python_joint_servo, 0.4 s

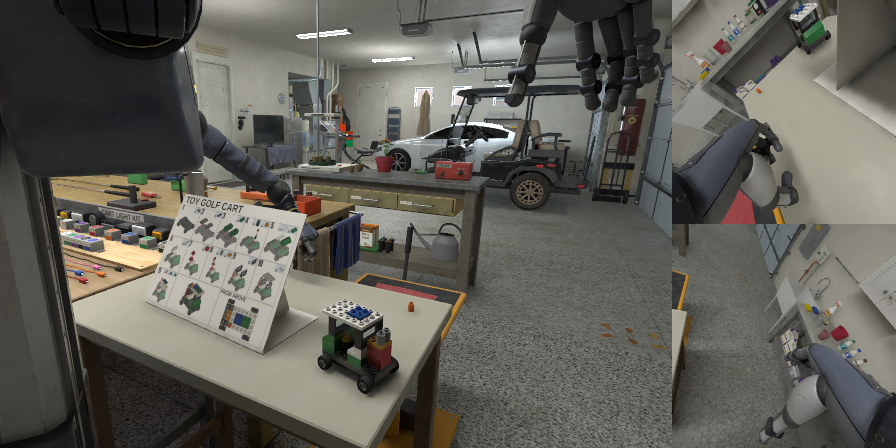R joints -2 116 12 130 86 -54 53, 442 -315 485, 0 0 -100, 100 0 0, 96, tips 15 -12 123, 21 106 124, 4 106 125, -13 107 122, -28 104 102. L joints 29 65 -65 67 129 -45 -96, 426 440 59, -2 0 -100, -47 88 1, 19, tips 16 -23 107, 17 -70 108, 6 -44 74, -10 -40 66, -21 -39 60. Torso joints 928. Base. Camera 83 -595 458, 39 89 -25, 92 -40 1
right.servo_j([-0.040, 2.024, 0.204, 2.276, 1.506, -0.946, 0.930])
right.gripper.move(0.096)
right.move_thumb(0.015, -0.012, 0.123)
right.move_index(0.021, 0.106, 0.124)
right.move_middle(0.004, 0.106, 0.125)
right.move_ring(-0.013, 0.107, 0.122)
right.move_little(-0.028, 0.104, 0.102)
left.servo_j([0.505, 1.142, -1.134, 1.169, 2.254, -0.792, -1.668])
left.gripper.move(0.019)
left.move_thumb(0.016, -0.023, 0.107)
left.move_index(0.017, -0.070, 0.108)
left.move_middle(0.006, -0.044, 0.074)
left.move_ring(-0.010, -0.040, 0.066)
left.move_little(-0.021, -0.039, 0.060)
torso.move(0.928)
base.move(0.000, 0.000, 0.000)

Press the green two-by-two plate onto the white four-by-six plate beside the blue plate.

right.servo_j([-0.041, 2.023, 0.202, 2.277, 1.503, -0.945, 0.931])
left.servo_j([0.385, 1.098, -1.050, 0.890, 2.470, -0.811, -1.862])
left.move_index(0.016, -0.070, 0.108)
left.move_ring(-0.010, -0.040, 0.065)
